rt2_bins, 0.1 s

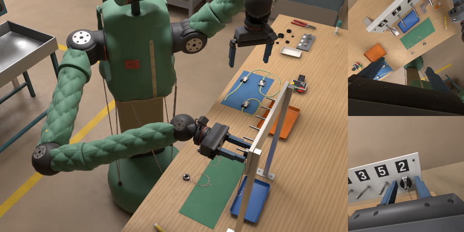R 835 216 427, 67 74 0, 74 -67 0, 46. L 559 317 552, 0 0 -100, 0 -100 0, 110. Camera 1449 -130 1212, -71 15 -69, 21 98 0

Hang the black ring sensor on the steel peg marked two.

0 125 125 128 128 128 128 149 128 128 128 128 128 128 0
